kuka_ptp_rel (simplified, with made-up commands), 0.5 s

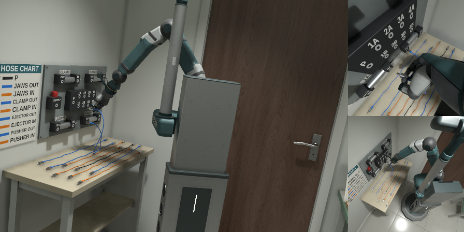R joints -61 28 116 9 91, 297 503 244, -35 62 -70, 83 -15 -54, 0, tips 18 35 106, 18 57 108, 6 36 73. Torso joints 746. Base. Camera -1550 427 602, 97 -19 -18, -17 -97 15

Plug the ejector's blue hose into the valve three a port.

PTP_REL {A1 8.12, A2 -1.95, A3 -7.42, A4 14.11, A5 9.05}
